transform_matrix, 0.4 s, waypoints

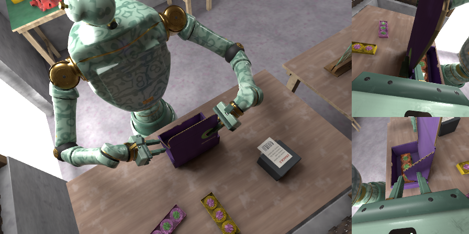R 433 -69 171, 1 78 -63, 100 -2 0, 35. L 492 125 173, -6 -86 -51, -100 7 0, 9. Base. Camera 811 -92 945, -50 16 -85, 51 85 -14
right matrix: 0.007 1.000 0.015 0.433 0.627 -0.016 0.779 -0.069 0.779 0.003 -0.627 0.171; gripper: 0.035
left matrix: -0.032 -0.998 -0.058 0.492 -0.507 0.067 -0.859 0.125 0.861 0.002 -0.508 0.173; gripper: 0.009
base: 0.000 0.000 0.000

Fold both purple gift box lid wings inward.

right matrix: -0.001 1.000 0.012 0.424 0.624 -0.009 0.781 -0.057 0.781 0.009 -0.624 0.163
left matrix: -0.121 -0.993 0.007 0.480 -0.503 0.056 -0.863 0.125 0.856 -0.108 -0.506 0.173; gripper: 0.000
